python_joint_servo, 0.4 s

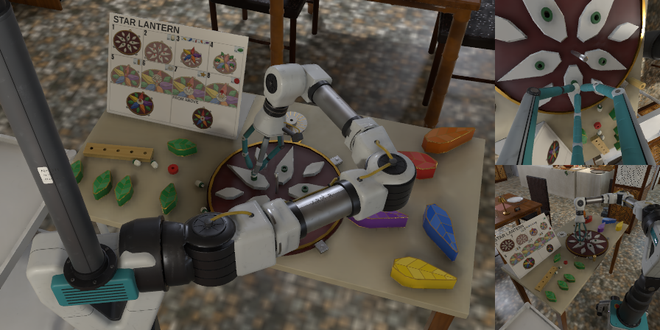R joints 79 73 -78 96 -79 86 94, 475 -316 64, -9 27 -96, -30 91 29, 13, tips 0 -13 199, 12 7 200, -11 7 200. Torso joints 293. Base. Camera -511 -263 1304, 63 -2 -78, -8 -100 -4
arm.servo_j([1.380, 1.268, -1.368, 1.684, -1.371, 1.500, 1.644])
arm.gripper.move(0.013)
arm.move_thumb(0.000, -0.013, 0.199)
arm.move_index(0.012, 0.007, 0.200)
arm.move_middle(-0.011, 0.007, 0.200)
torso.move(0.293)
base.move(0.000, 0.000, 0.000)

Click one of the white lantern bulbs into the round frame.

arm.servo_j([1.452, 1.204, -1.387, 1.860, -1.644, 1.587, 1.901])
arm.gripper.move(0.000)
arm.move_thumb(0.000, -0.004, 0.199)
arm.move_index(0.003, 0.002, 0.200)
arm.move_middle(-0.003, 0.001, 0.200)
